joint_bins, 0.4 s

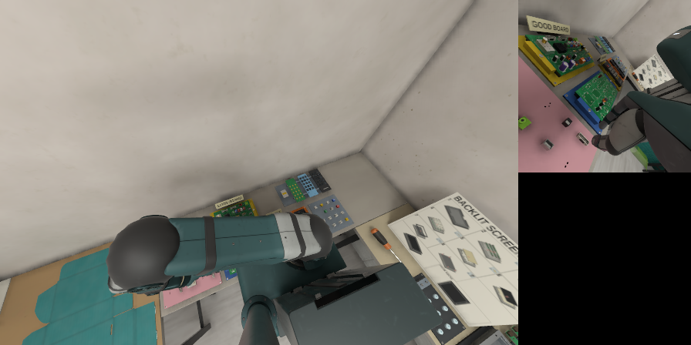R joints -83 52 109 57 167, 108 324 877, -14 -1 -99, 6 -100 0, 6, tips 15 32 124, 16 61 125, 7 44 75. Torso joints 745. Base. Camera 6 150 1684, 51 -18 -84, -32 -95 0

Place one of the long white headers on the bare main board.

126 143 120 121 132 17 128 128 128 128 128 128 128 128 128 128 128 128 128
